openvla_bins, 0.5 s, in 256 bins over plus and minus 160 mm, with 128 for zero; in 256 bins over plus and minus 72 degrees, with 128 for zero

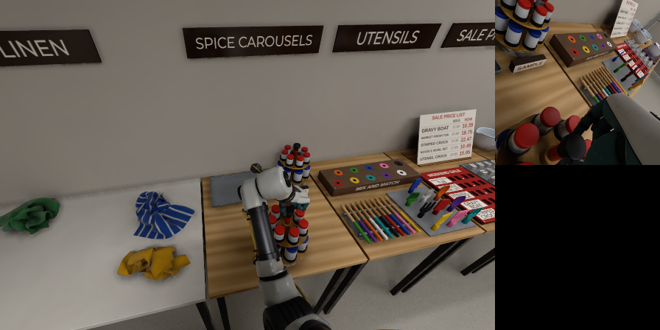R 143 154 692, -1 79 62, 81 -36 47, 17, tips 16 26 124, 15 70 125, 7 45 62, -10 43 56, -22 42 51. Base. Head -16 38. Camera 781, 0 -79 -62

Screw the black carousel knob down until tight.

128 128 128 128 111 114 61 128 117 130 128 139 130 128 128 128 128 128 128 128 128 128 128 128 128 128 128
